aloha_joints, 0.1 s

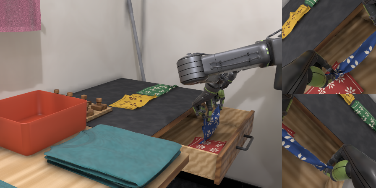R joints 56 51 -81 122 44 -72 62, 383 -151 736, -26 -1 -97, 94 21 -26, 0, tips 15 38 125, 17 52 126, 7 45 63, -10 43 56, -22 42 51. L joints 74 31 -103 119 -135 76 -88, 369 49 737, -26 -2 -96, -96 10 26, 0, tips 17 -37 125, 21 -52 126, 7 -45 63, -10 -43 56, -22 -41 51. Torso joints 342. Base. Camera -82 1258 1201, 53 -80 -27, -83 -56 2
[1.283, 0.539, -1.791, 2.071, -2.365, 1.326, -1.543, 0.00, 0.017, -0.037, 0.125, 0.021, -0.052, 0.126, 0.007, -0.045, 0.063, -0.010, -0.043, 0.056, -0.022, -0.041, 0.051, 0.974, 0.889, -1.414, 2.121, 0.771, -1.263, 1.087, 0.00, 0.015, 0.038, 0.125, 0.017, 0.052, 0.126, 0.007, 0.045, 0.063, -0.010, 0.043, 0.056, -0.022, 0.042, 0.051, 0.342, 0.000, 0.000, 0.000]

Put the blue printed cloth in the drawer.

[1.244, 0.532, -1.818, 2.090, -2.424, 1.333, -1.500, 0.00, 0.016, -0.055, 0.118, 0.019, -0.034, 0.118, 0.007, -0.045, 0.062, -0.010, -0.043, 0.056, -0.021, -0.041, 0.052, 0.925, 0.902, -1.434, 2.148, 0.708, -1.248, 1.120, 0.00, 0.017, 0.057, 0.118, 0.020, 0.034, 0.118, 0.007, 0.045, 0.063, -0.010, 0.043, 0.055, -0.021, 0.042, 0.051, 0.342, 0.000, 0.000, 0.000]
